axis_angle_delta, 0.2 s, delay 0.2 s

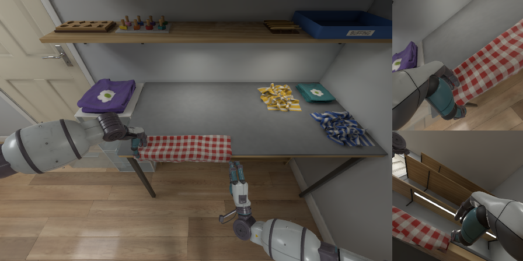R 517 -173 816, 99 8 -7, 7 0 100, 31, tips 21 32 153, 30 83 155, 6 84 155. L 609 283 838, -20 1 -98, -98 5 20, 60, tips 21 -17 153, 30 -98 154, 6 -98 155. Base. Head 0 49. Camera 162 0 1493, 66 0 -75, 0 -100 0

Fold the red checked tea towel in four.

right position: 0.0 0.0 -0.1; gripper: 3.1; thumb: 0.0 0.0 0.0; index: 0.0 0.0 0.0; middle: 0.0 0.0 0.0
left position: -0.1 0.0 1.1; rotation: -0.02 1.00 0.01 0.2; gripper: 6.0; thumb: 0.0 0.0 0.0; index: 0.0 -0.1 0.0; middle: 0.0 0.0 0.1
base: 0.0 0.0 0.0
head: -0.1 0.0
